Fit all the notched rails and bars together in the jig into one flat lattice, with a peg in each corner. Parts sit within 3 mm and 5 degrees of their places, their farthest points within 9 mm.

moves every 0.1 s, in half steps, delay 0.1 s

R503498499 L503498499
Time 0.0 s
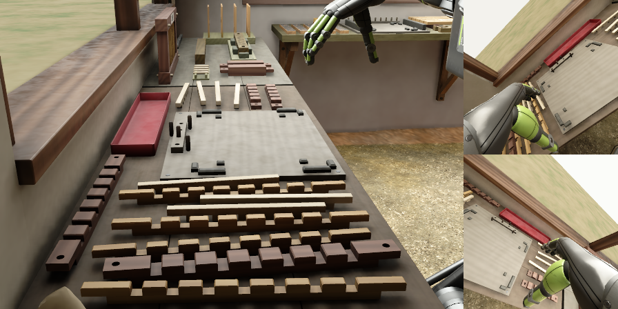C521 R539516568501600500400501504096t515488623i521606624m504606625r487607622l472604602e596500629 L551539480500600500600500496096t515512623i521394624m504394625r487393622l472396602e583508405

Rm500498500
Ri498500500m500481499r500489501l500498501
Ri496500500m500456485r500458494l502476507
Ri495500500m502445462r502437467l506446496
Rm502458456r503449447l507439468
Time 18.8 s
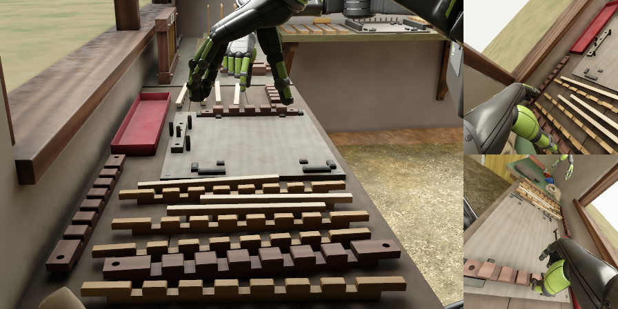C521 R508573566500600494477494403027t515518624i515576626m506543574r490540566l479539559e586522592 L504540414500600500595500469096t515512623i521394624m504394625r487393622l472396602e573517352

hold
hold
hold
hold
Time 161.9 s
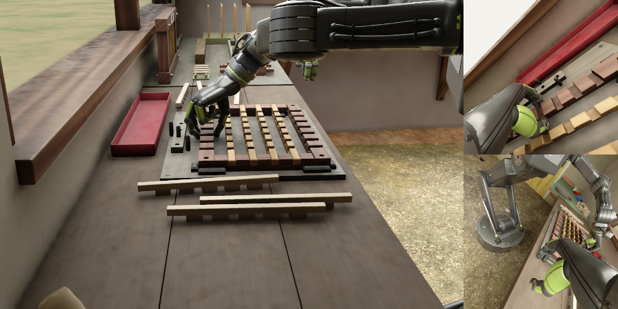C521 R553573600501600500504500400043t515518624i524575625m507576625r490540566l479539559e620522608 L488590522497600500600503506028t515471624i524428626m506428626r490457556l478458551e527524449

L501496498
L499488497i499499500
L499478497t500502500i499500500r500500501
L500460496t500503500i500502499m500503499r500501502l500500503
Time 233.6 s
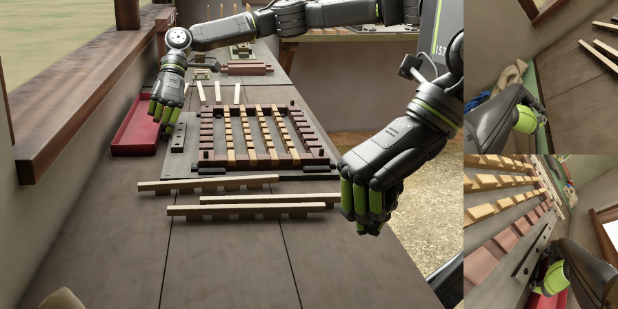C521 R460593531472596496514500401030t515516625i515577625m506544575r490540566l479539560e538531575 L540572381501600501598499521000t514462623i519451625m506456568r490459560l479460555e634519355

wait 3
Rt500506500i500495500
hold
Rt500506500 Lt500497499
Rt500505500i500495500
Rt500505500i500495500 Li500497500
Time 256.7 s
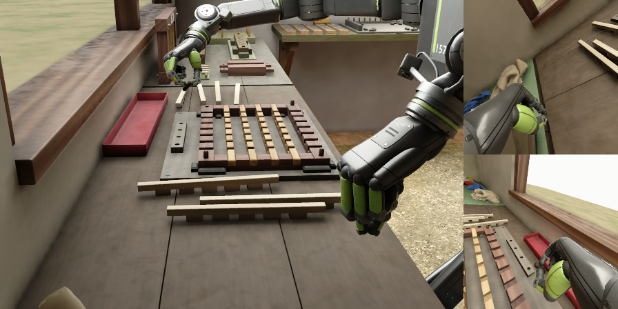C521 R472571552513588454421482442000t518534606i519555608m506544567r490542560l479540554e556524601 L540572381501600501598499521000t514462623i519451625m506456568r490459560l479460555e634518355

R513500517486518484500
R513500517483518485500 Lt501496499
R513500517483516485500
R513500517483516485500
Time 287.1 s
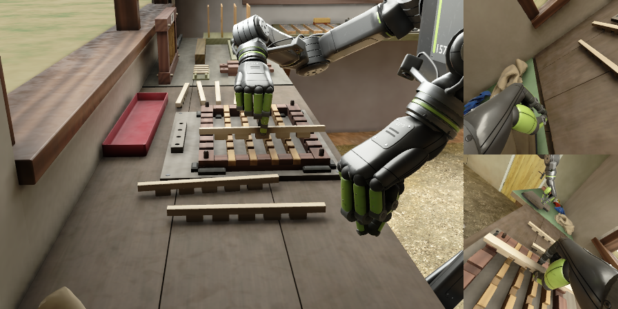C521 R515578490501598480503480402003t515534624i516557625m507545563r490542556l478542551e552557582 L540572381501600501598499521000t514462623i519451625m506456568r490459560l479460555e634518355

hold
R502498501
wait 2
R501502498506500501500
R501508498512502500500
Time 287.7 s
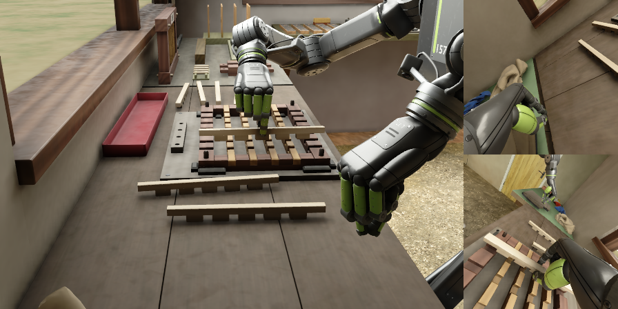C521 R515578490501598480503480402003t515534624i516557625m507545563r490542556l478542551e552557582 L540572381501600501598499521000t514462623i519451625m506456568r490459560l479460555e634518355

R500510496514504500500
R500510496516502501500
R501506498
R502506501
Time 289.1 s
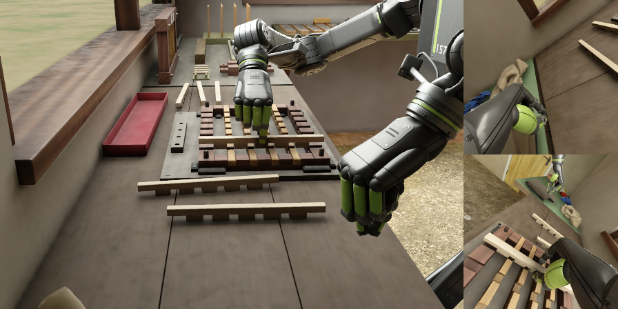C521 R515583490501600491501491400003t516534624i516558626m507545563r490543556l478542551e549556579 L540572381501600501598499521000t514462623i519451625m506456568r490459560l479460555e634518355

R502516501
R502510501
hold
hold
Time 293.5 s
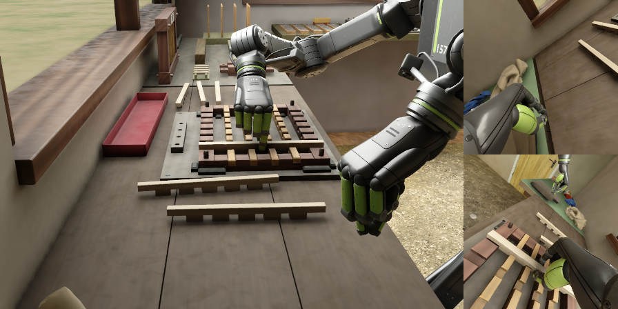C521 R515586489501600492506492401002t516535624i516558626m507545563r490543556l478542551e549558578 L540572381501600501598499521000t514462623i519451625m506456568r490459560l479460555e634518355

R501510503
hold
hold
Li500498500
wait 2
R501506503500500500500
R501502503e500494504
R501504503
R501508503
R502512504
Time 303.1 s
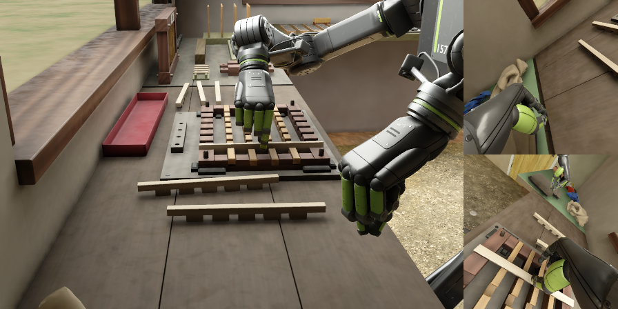C521 R515582484500600500502500400015t515526624i515568626m506544574r490540566l479539560e544555572 L540572381501600501598499521000t514462623i519451625m506456568r490459560l479460555e634518355

R502534504
Rt501501500
hold
hold
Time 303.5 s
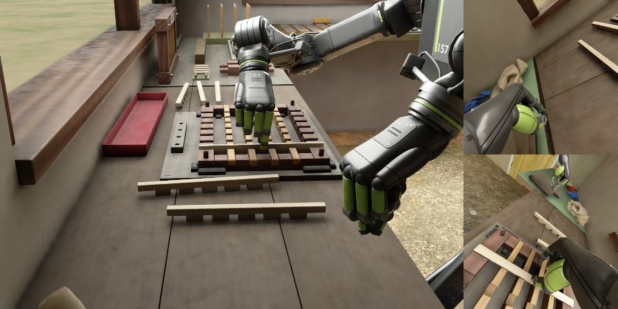C521 R515583484500600501502501400015t515526624i515568626m506544574r490540566l479539560e544555572 L540572381501600501598499521000t514462623i519451625m506456568r490459560l479460555e634518355

Rt501501501 Li500498500
R502526504
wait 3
R502508504
R502494501
R500496500
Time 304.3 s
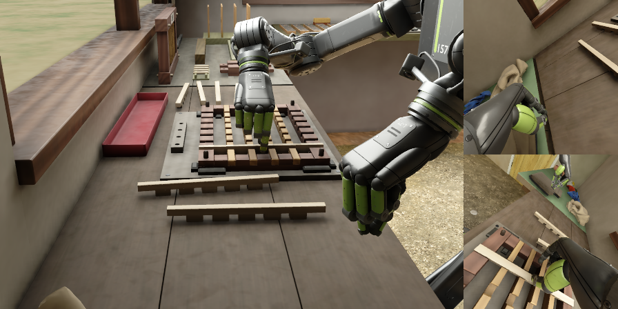C521 R515583484501600501502501400014t515527625i515568626m506544574r490540566l479539560e544555572 L540572381501600501598499521000t514462623i519451625m506456568r490459560l479460555e634518355

R502504501
R505512503t499500500
R504520505
R501526506
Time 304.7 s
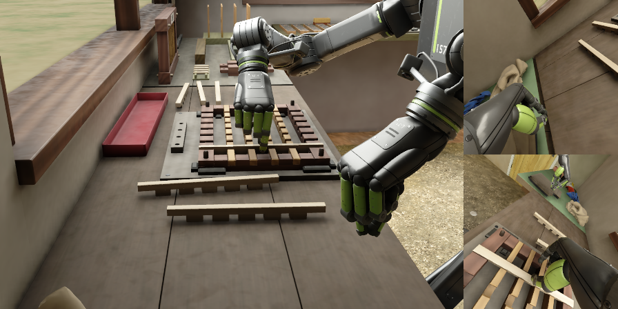C521 R515583484501600500502500400014t515527625i515568626m506544574r490540566l479539560e545555572 L540572381501600502598499521000t514462623i519451625m506456568r490459560l479460555e634518355

R501532506500500500500t501499500
R501524506t501498500
hold
Rt501498500
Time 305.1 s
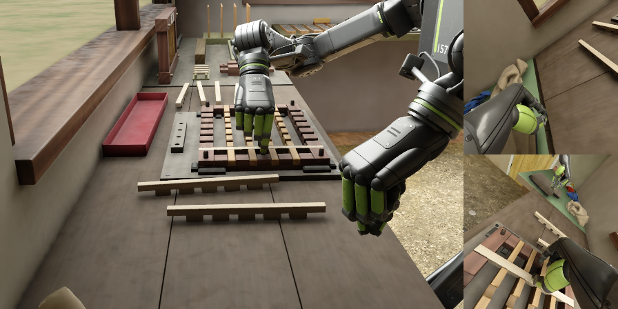C521 R515584484500600500502500400013t515527624i515567625m506544574r490540566l479539560e545556572 L540572381501600502598499521000t514462623i519451625m506456568r490459560l479460555e634518355

Ri499500500
hold
Rt501498501
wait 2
R501510506t501494501i499504500
R499496502t502493501
R498468485500500500500t502492501i500504500
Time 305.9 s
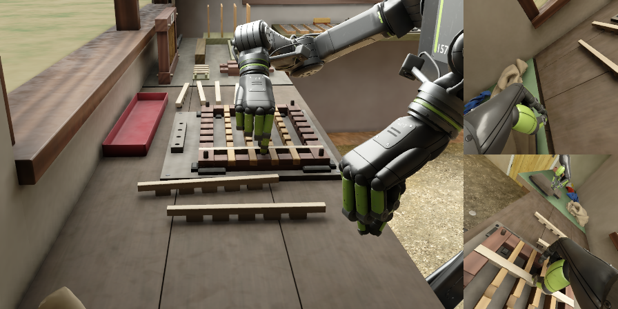C521 R515584484500600500502500400013t514527624i515568625m506544574r490540566l479539560e545556572 L540572381501600501598499521000t514462623i519451625m506456568r490459560l479460555e634518355

R496442462497500501500
R492446434t499501500i501500500
R487468412t499503500i500499500
R482484397
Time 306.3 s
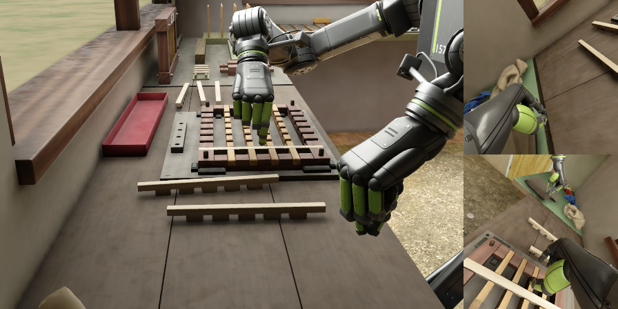C521 R514576476501600499502499400023t516520625i515571625m506544574r490540566l479539560e540553564 L540572381501600501598499521000t514462623i519451625m506456568r490459560l479460555e634518355

R481492391
R481498394
R483502400499498502500
R485506408e496476408
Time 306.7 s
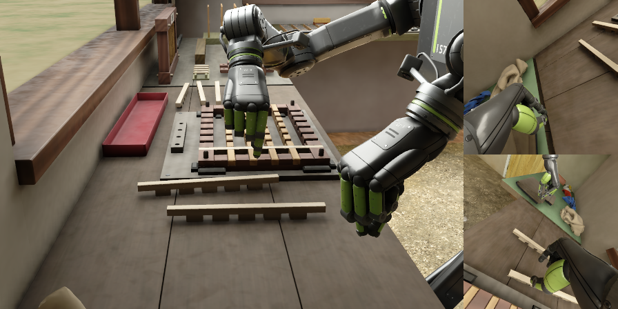C521 R510574453501600500502500400019t515523625i515571625m506544574r490540566l479539560e535549542 L540572381501600502598499521000t514462623i519451625m506456568r490459560l479460555e634518355

R486512416499500502500e501476416
R488524433
R491532450
R495532471e506496468
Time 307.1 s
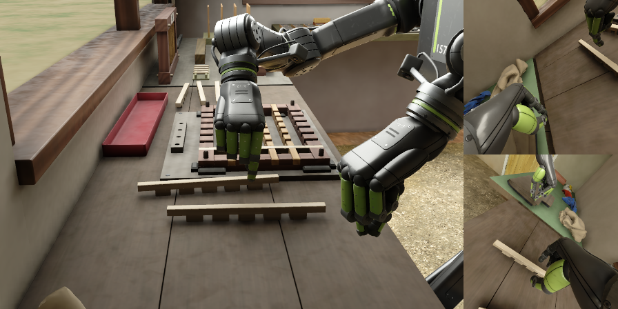C521 R507578434501600500503500400019t515523625i515571625m506544574r490540566l479539560e536545524 L540572381501600501598499521000t514462623i519451625m506456568r490459560l479460555e634518355

R499526487e501496487
R498514499e499496497
hold
hold
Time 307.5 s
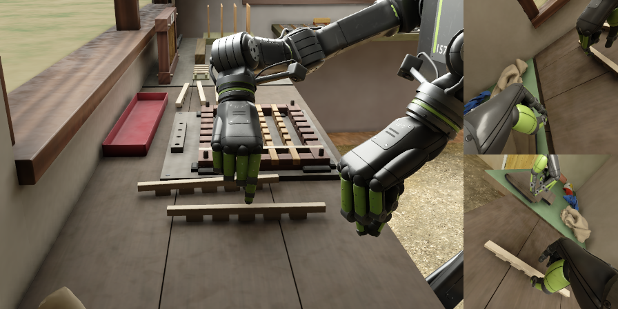C521 R506584430501600500503500400019t515523625i515571625m506544574r490540566l479539560e537544520 L540572381501600501598499521000t514462623i519451625m506456568r490459560l479460555e634518355

hold
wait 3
R501498506
hold
hold
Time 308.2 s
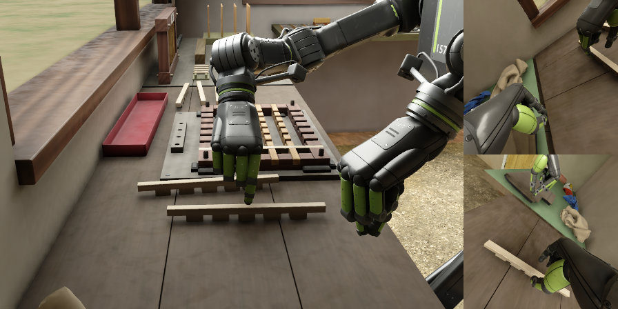C521 R506584430500600499503499400019t515523625i515571625m506544574r490540566l479539560e537544521 L540572381501600502598499521000t514462623i519451625m506456568r490459560l479460555e634518355

hold
R501512503502500501500t500506500i500495500
R500526504 Li500498500
R501530506i500495500
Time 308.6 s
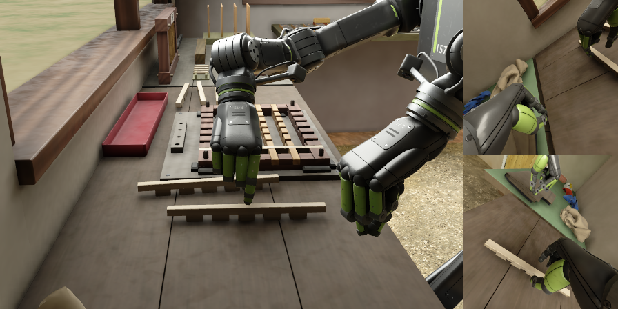C521 R506585430500600500503500400018t515524625i515570625m506544574r490540566l479539560e537545521 L540572381501600502598499521000t514462623i519451625m506456568r490459560l479460555e634518355

R502526504t500508498i501493499m500500499l500500499
R502518504500500500500t500501500i500499500m500500501l501500500
R502508501m500500501
Rm500500501
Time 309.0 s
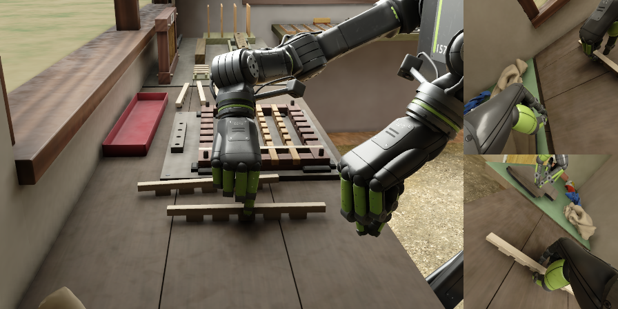C521 R506591431500600500503500400006t515532624i516563625m506544574r490540566l479539559e538547521 L540572381501600502598499521000t514462623i519451625m506456568r490459560l479460555e634518355

Rt500498500
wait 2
Rt500506500i500495500
Rt500506500
Ri500495500
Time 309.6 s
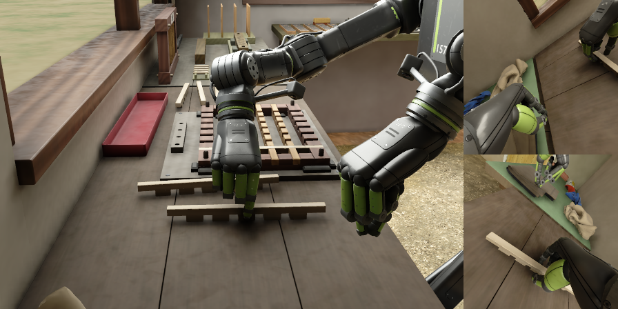C521 R506591430500600500503500400009t515530625i515564626m506544575r490540566l479539559e538548520 L540572381501600502598499521000t514462623i519451625m506456568r490459560l479460555e634518355

Rt500505500i501495500
Rt500502499i500498499
Rt500507498i501493498m500500498r500500499l500500499
Rt501511496i502489496m500500497r500500497l500500497
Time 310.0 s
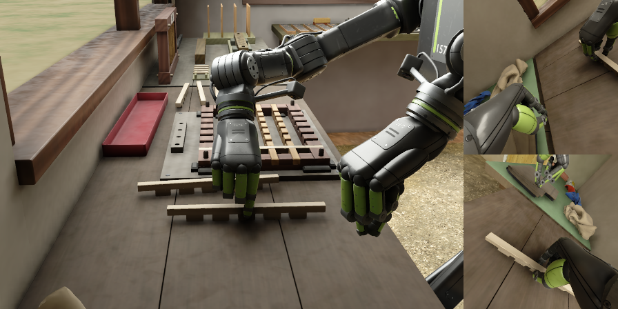C521 R506591430500600500503500400003t515534625i516560626m506544575r490540566l479539559e538547520 L540572381501600502598499521000t514462623i519451625m506456568r490459560l479460555e634518355

Rt501513496i502488496
R502492504t501513496i502487496m500500497r500500497l501500497
R502480504m500500497r500500497l501500498
R501460503m500500497l500500498
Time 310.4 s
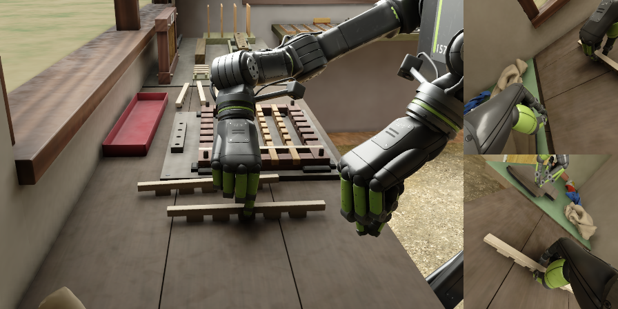C521 R506591431500600500503500400001t515535624i516559625m506544572r490540563l479539556e538547521 L540572381501600502598499521000t514462623i519451625m506456568r490459560l479460555e634518355

R502436504m500500497r500500497l500500498
R505428522
R508432547m500500497r500500497l500501498
R510452575
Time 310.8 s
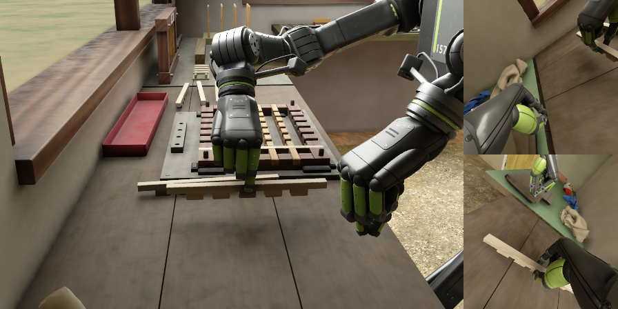C521 R506579432500600500503500400002t515535624i516559626m506544568r491540560l479539554e536543523 L540572381501600502598499521000t514462623i519451625m506456568r490459560l479460555e634518355

R513472596t502513496m500500497r499501498l500501498e490504588
R514490606e497510599
R516498607m500500497l500501499
R518500608m500501498r500501499
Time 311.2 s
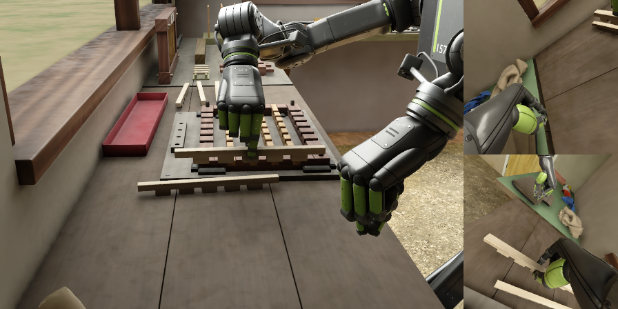C521 R508573450499600500503500400002t515535624i516559626m506544565r490541557l479540552e533544541 L540572381501600502598499521000t514462623i519451625m506456568r490459560l479460555e634518355

R518498608
R516498607
R515500604r500502499l500501499
R514502598501498498500
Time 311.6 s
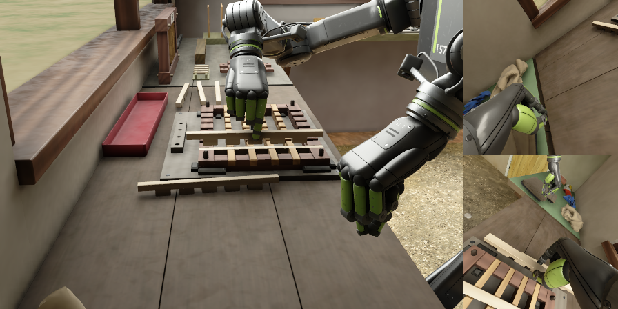C521 R511573473500600500503500400002t515535624i516559626m506545563r490541557l478541551e537547563 L540572381501600502598499521000t514462623i519451625m506456568r490459560l479460555e634518355

R513504593
R512510583501500498500
R511516573
R508520555
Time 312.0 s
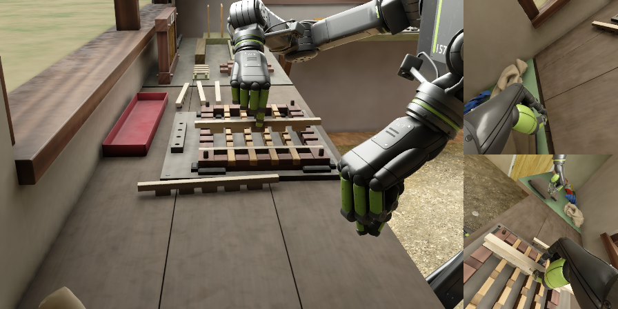C521 R513574493500600500503500400002t515535624i516559626m506545563r490543556l478542550e545547579 L540572381501600502598499521000t514462623i519451625m506456568r490459560l479460555e634518355

R504522531
R503518514
hold
hold
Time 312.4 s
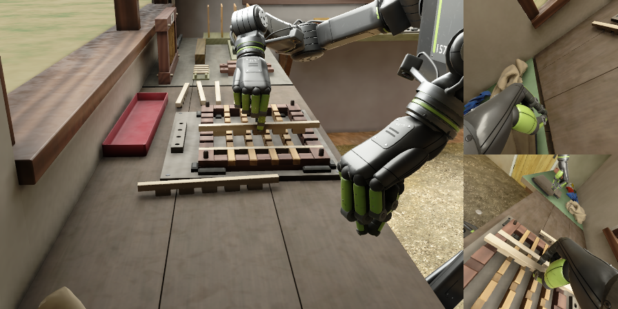C521 R514579501501600500503500400002t515535624i516559626m506545563r490543556l478542550e549548586 L540572381501600501598499521000t514462623i519451625m506456568r490459560l479460555e634518355

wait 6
R502498501
hold
hold
R502504501497502501500
R503508502494504501500
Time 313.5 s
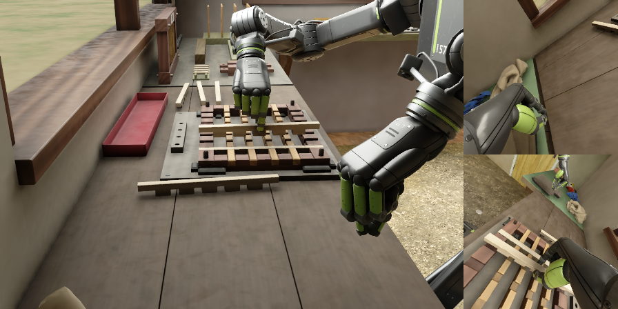C521 R514579501501600501503501400002t515535624i516559626m506545563r490543556l478542550e549548586 L540572381501600501598499521000t514462623i519451625m506456568r490459560l479460555e634518355

R503508502
R501506503
hold
hold
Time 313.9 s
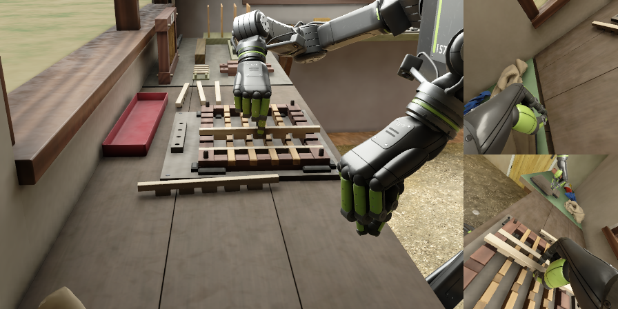C521 R515581501500600498502498400002t515535624i516559626m506545563r490543556l478542550e551550587 L540572381501600501598499521000t514462623i519451625m506456568r490459560l479460555e634518355

R502498501
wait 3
R502502504499500502500
R502508504
R502514501
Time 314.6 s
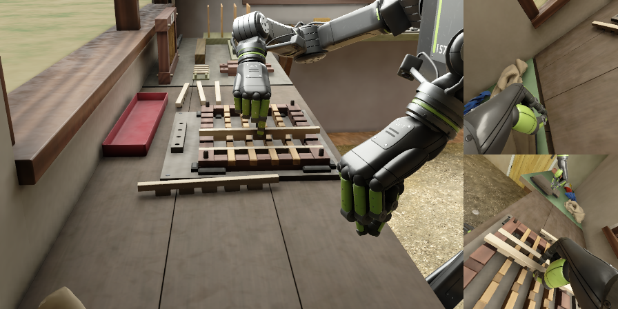C521 R515582501500600498502498400002t515535624i516559626m506545563r490543556l478542550e551550587 L540572381501600501598499521000t514462623i519451625m506456568r490459560l479460555e634518355

R502516501
R502516501
hold
R502502501
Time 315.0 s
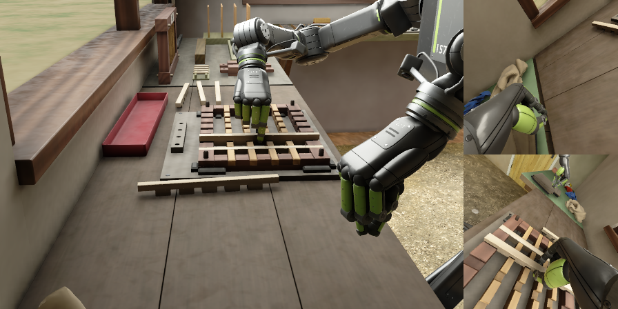C521 R515585501500600498501498400002t515535624i516559626m506545563r490543556l478542550e552551587 L540572381501600501598499521000t514462623i519451625m506456568r490459560l479460555e634518355

hold
hold
Li499499500
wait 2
R501506503t503521492i503481492r500500501l501499501e501496503
R501512503t504529487i505472486
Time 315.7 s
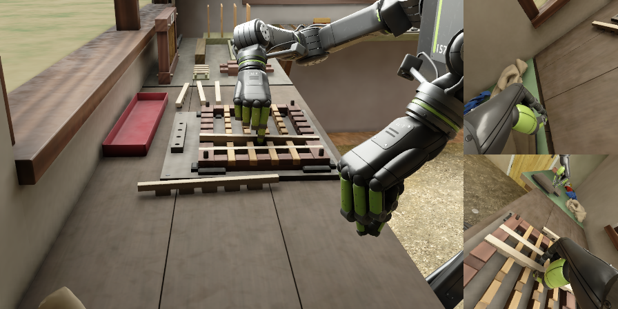C521 R515585501500600498502498400002t516535624i516559626m506545563r490543556l478542550e552551587 L540572381501600501598499521000t514462623i518451625m506456568r490459560l479460555e634518355

R501516503t505530486 Li500498500
R501520503i506471486r499500499 Li500498500
R502522501t504530486l500501500 Li500498500
R502516501 Li500498500
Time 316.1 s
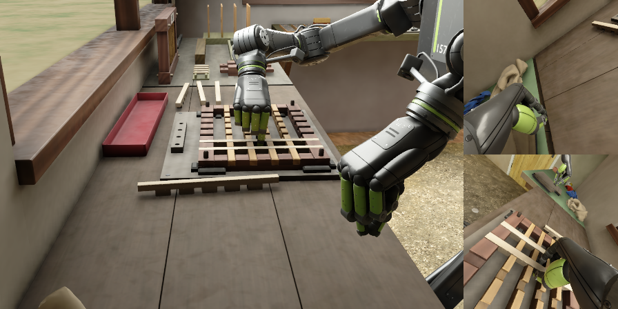C521 R514588501500600498502498400001t516536624i516558625m507545563r490543556l479541551e552552587 L540572381501600501598499521000t514462623i518451625m506456568r490459560l479460555e634518355

R503516502 Li500498500
Li500498500
Li500498500
Li500498500
Li500498500
Li500498500
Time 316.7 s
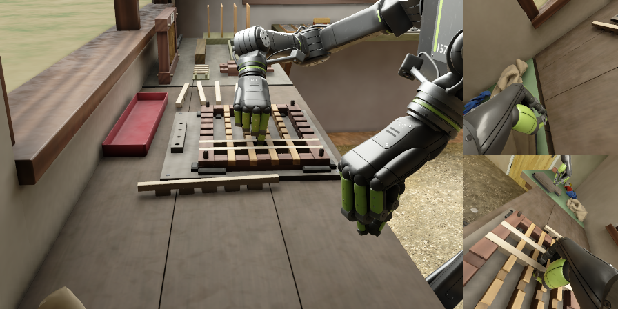C521 R515589501499600497501497400001t516536624i516558625m507545563r489543556l478542551e553552587 L540572381501600501598499521000t514462623i519451625m506456568r490459560l479460555e634518355

Li500498500
hold
Rt503523491i504478491
R502506501t501508498i501492498
R502500501500500500500t500499500i500501500
R502500501t500497500i499503500
Rt500496500i499505500
R502498501t500488500i499512500m500498503r500498503l501498503
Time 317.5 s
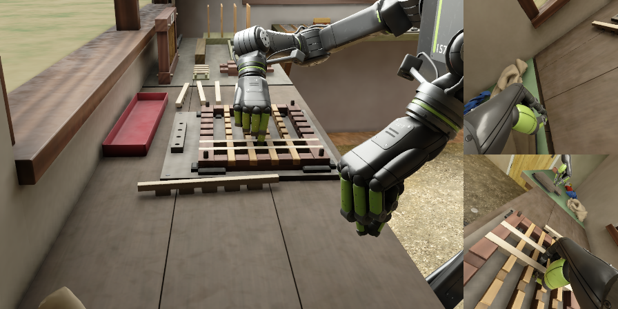C521 R515589501499600497501497400005t515533624i515561625m507545563r489543556l478542551e553552588 L540572381501600501598499521000t514462623i519451625m506456568r490459560l479460555e634518355

R502494501i500509500m500499503r501497504l500499503 Li500497500
R502482501t500493500m500499507r500499505l501498505 Li500497500
R500470500t500499500m500500506r500499503l500499503 Li500497500
R494450491m500500506 Li500498500
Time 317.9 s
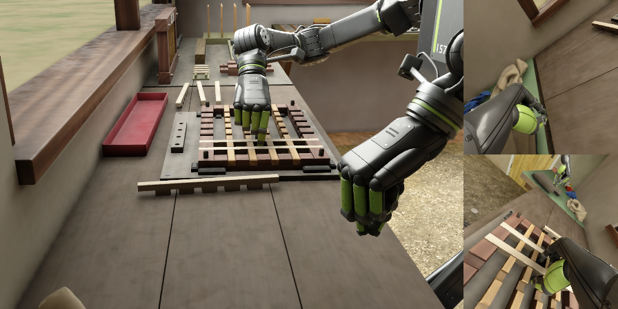C521 R515587500499600497501497400019t515523624i515570626m507543568r490541561l478540555e552552587 L540572381501600501598499521000t514462623i519451625m506456568r490459560l479460555e634518355

R486436477500498500500m500500504r500500502l500500502
R473444453501496498500r500500502
R460462428503494499500m500500502r500500502
R451480413503492499500r500500502l501500502 Lt501498499
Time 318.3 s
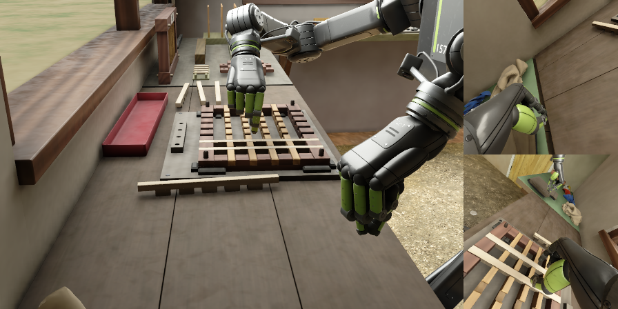C521 R510576493500600498503498400019t515523625i515571626m507543573r490540563l478540558e546548581 L540572381501600501598499521000t514462623i519451625m506456568r490459560l479460555e634518355

R449492409502492501500r500500502
R450498410500494500500r500500502
R453500414500494500500l500499501
R457508421502494501500 Lt501497499i500497500
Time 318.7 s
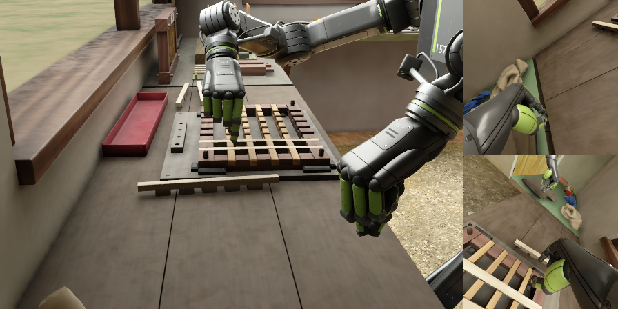C521 R499574473501600499509499400019t515523625i515571626m507543574r490540566l479540559e536546559 L540572381501600501598499521000t514462623i519451625m506456568r490459560l479460555e634518355

R461516431502494501500 Li500497500
R467524444 Li500497500
R474532458499498502500 Li500497500
R484532476 Li500497500
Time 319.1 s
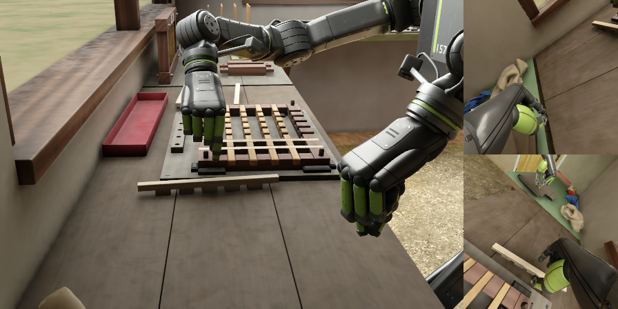C521 R491579459501600501512501401019t515523625i515571626m507543574r490540566l478539560e533542539 L540572381501600502598499521000t514462623i519451625m506456568r490459560l479460555e634518355

R494526491 Li500498500
R500514500
hold
hold
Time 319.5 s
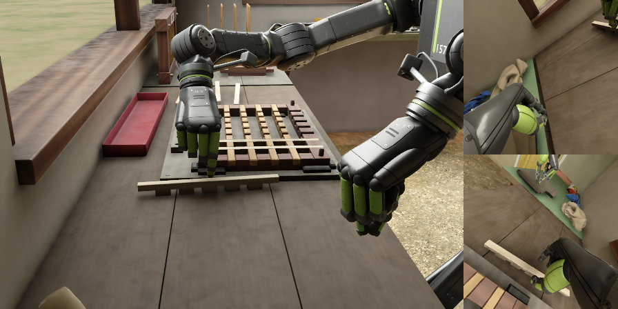C521 R490584456501600500513500401019t515523625i515571626m507543574r490540566l478539560e534543534 L540572381501600501598499521000t514462623i519451625m506456568r490459560l479460555e634518355

hold
hold
R501514503502498501500t500505500i500495500
R501528503
R501532503t500502500i500497500
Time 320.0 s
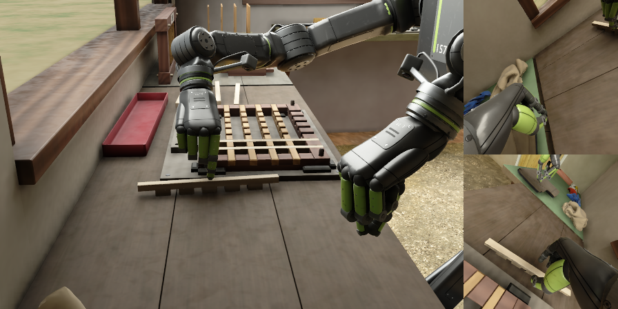C521 R490586456500600501514501401015t515526625i515568626m507543574r490540566l478539560e534544534 L540572381501600501598499521000t514462623i519451625m506456568r490459560l479460555e634518355

R501526503t500509498i501492498m500500499r500500499l501500499
R502516501t499500500i500499500m499500500r500500501l501500500
R503508502t500507498i500493498m500500499r500500499l500500499
Rt501511497i501489497m500500497r500500497l500500497
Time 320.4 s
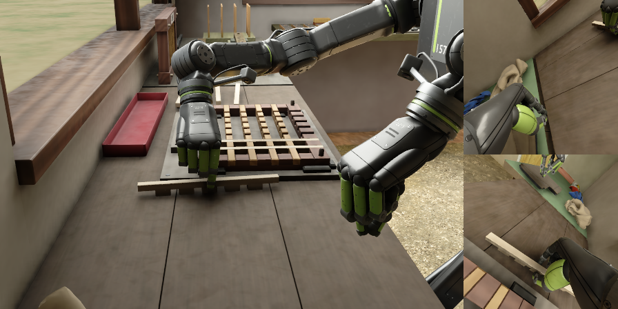C521 R489591456500600501514501401008t515531624i516563625m506543574r490540566l479539560e535546533 L540572381501600501598499521000t514462623i519451625m506456568r490459560l479460555e634518355

Rt500498501i499502501m500500501r500500501l500501500
Rr500500501l500500501
R501498503t499494501i499506501r500500502
Rt500504500i501496500
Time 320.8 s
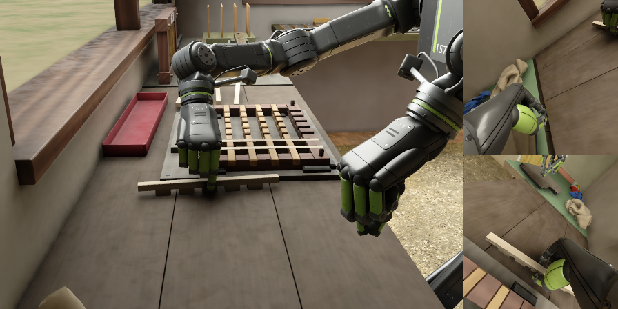C521 R490591456500600501514501401009t515530624i515564626m506543574r490540566l478539559e535546533 L540572381501600502598499521000t514462623i519451625m506456568r490459560l479460555e634518355

Rt500506500i501494500
hold
Rt500505500i500494500
Rt500503499i500496499m500500499
